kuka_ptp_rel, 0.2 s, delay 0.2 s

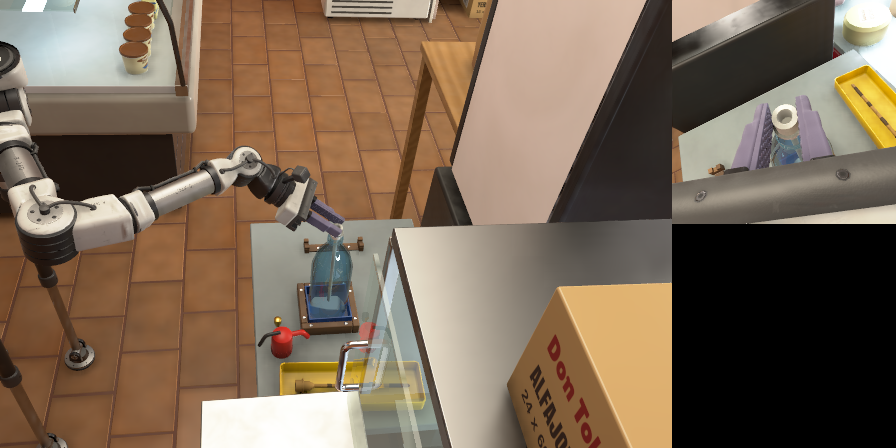R joints 65 88 -94 106 31 -57 -107, 907 -141 288, 85 -17 -50, -21 -98 -1, 22. Torso joints 673. Camera 810 -1041 1196, 8 70 -71, 100 -2 8

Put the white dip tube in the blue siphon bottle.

PTP_REL {A1 -0.12, A2 -0.13, A3 -0.11, A4 -0.15, A5 -0.14, A6 0.05, A7 0.05}
GRIP(20.1)
